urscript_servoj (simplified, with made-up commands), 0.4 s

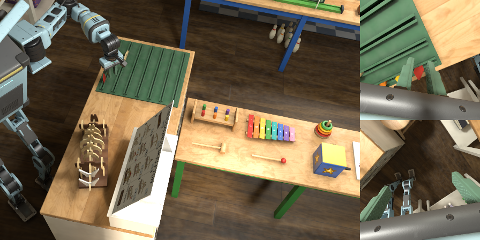R joints -3 131 33 104 127 -84 33, 433 -345 375, 0 0 -100, 0 -100 0, 110. L joints 114 119 -103 126 83 -84 -4, 215 547 130, -1 0 -100, -19 -98 0, 22. Torso joints 456. Base. Camera 1212 -321 1567, -31 50 -81, 77 64 9
right: servoj([-0.0487, 2.2898, 0.5832, 1.8219, 2.2171, -1.4666, 0.5732])
right: rq_move(0)
left: servoj([1.9954, 2.0798, -1.7966, 2.1985, 1.4484, -1.4654, -0.0628])
left: rq_move(203)
set_torso([0.456])
set_base([0.000, 0.000, 0.0000])

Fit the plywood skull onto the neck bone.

right: servoj([-0.0495, 2.2910, 0.5834, 1.8218, 2.2169, -1.4668, 0.5734])
left: servoj([1.9776, 2.1705, -1.8074, 1.9861, 1.4667, -1.4154, -0.6756])
